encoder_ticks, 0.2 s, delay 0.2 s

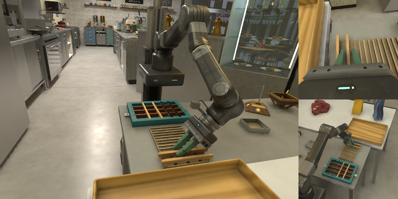R joints 3 80 37 133 -69 -73, 756 -151 15, 0 -69 -73, -100 0 -1, 23. Torso joints 481. Base. Camera 1187 -381 396, -89 24 -39, 24 97 6
2087,2955,2467,3557,1268,1219,23,481,0,0,2048

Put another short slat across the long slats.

2087,2954,2467,3557,1267,1218,0,481,0,0,2048
